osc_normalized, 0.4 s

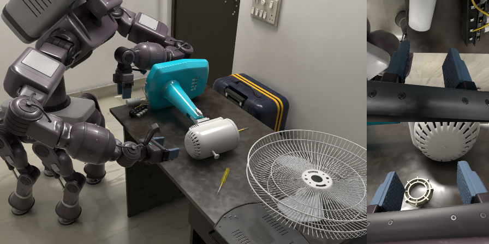R 719 -370 68, 60 76 -24, 79 -62 2, 78. L 427 -29 74, 1 -14 -99, 65 -75 11, 50. Camera 998 -1502 893, -17 84 -52, 97 22 4

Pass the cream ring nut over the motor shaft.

[-0.100, 0.112, -0.032, 0.043, -0.001, -0.037, -0.67, 0.000, 0.000, 0.000, 0.000, 0.000, 0.000, -0.07]
